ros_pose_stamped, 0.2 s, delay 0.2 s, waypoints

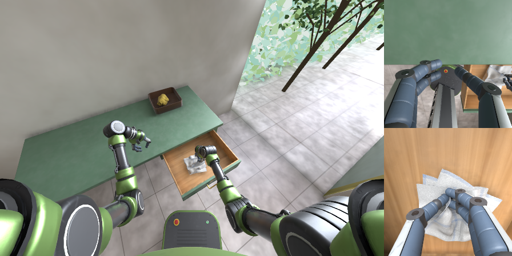R 530 -59 710, -1 0 -100, -80 -60 1, 0, tips 0 -7 147, 12 4 148, -12 4 148. L 511 308 921, 0 0 -100, 42 -91 0, 23, tips 0 21 145, 12 -19 147, -12 -19 147. Base. Head 0 52. Camera 109 1 1636, 62 0 -79, 0 -100 0
right_pose: {position: {x: 0.5303, y: -0.0586, z: 0.7101}, orientation: {x: 0.894, y: -0.449, z: -0.002, w: 0.002}}
right_gripper: {position: 0.0000}
right_thumb: {thumb_x: 0.0000, thumb_y: -0.0069, thumb_z: 0.1470}
right_index: {index_x: 0.0115, index_y: 0.0039, index_z: 0.1478}
right_middle: {middle_x: -0.0115, middle_y: 0.0042, middle_z: 0.1485}
left_pose: {position: {x: 0.5111, y: 0.3085, z: 0.9212}, orientation: {x: 0.977, y: 0.213, z: -0.002, w: 0.001}}
left_gripper: {position: 0.0226}
left_thumb: {thumb_x: 0.0000, thumb_y: 0.0206, thumb_z: 0.1455}
left_index: {index_x: 0.0115, index_y: -0.0190, index_z: 0.1468}
left_middle: {middle_x: -0.0115, middle_y: -0.0194, middle_z: 0.1465}
base: {forward: 0.0000, left: 0.0000, turn_left: 0.000}
head: {pan: 0.001, tilt: 0.906}

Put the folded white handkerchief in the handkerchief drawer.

right_pose: {position: {x: 0.5307, y: -0.0582, z: 0.7159}, orientation: {x: 0.893, y: -0.449, z: -0.002, w: 0.003}}
right_thumb: {thumb_x: 0.0000, thumb_y: 0.0199, thumb_z: 0.1301}
right_index: {index_x: 0.0115, index_y: -0.0167, index_z: 0.1360}
right_middle: {middle_x: -0.0115, middle_y: -0.0188, middle_z: 0.1354}
left_pose: {position: {x: 0.5110, y: 0.3083, z: 0.9220}, orientation: {x: 0.977, y: 0.213, z: -0.002, w: 0.001}}
left_thumb: {thumb_x: 0.0000, thumb_y: 0.0203, thumb_z: 0.1460}
left_index: {index_x: 0.0115, index_y: -0.0197, index_z: 0.1466}
left_middle: {middle_x: -0.0115, middle_y: -0.0197, middle_z: 0.1467}
base: {forward: -0.0004, left: -0.0008, turn_left: -0.001}
